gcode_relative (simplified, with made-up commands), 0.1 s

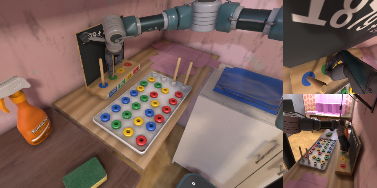R 657 54 67, -12 9 -99, 81 -57 -16, 1, tips 19 36 124, 23 49 124, 6 56 125, -10 43 56, -22 42 51. Camera 170 425 457, 48 -59 -65, -74 -67 6

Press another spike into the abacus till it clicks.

G91 G1 X1.2 Y0.0 Z-0.8 A0.0 B0.0 C0.0 S0.1
